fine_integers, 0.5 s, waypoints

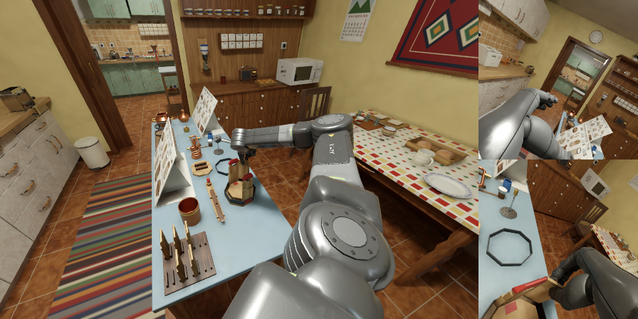R 416 -638 165, 3 -5 -100, 32 -95 6, 3, tips 15 36 125, 24 54 126, 6 55 125, -10 43 56, -22 42 51. L 497 12 527, 22 -93 -28, -96 -14 -26, 96, tips 15 12 123, 21 -106 124, 4 -106 125, -13 -107 122, -28 -104 102. Base. Head -55 37. Camera 42 -74 688, 46 -65 -60, -81 -58 0
41650,-63761,16467,30442,4975,274,326,1519,3602,12460,2427,5375,12589,603,5482,12510,-999,4261,5596,-2178,4176,5066,49740,1182,52713,14655,-15325,13622,9600,1501,1197,12309,2111,-10564,12424,397,-10618,12530,-1256,-10690,12154,-2815,-10437,10223,0,0,0,-9518,6455

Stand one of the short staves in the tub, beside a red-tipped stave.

41564,-63525,13873,30440,4877,317,0,1814,5009,11979,2266,4666,12357,610,4982,12282,-1010,4282,5572,-2141,4177,5062,49758,1163,52706,14663,-15338,13618,9600,1500,1195,12310,2112,-10562,12425,397,-10616,12531,-1257,-10692,12153,-2815,-10435,10223,5,-15,-2,-9527,6470
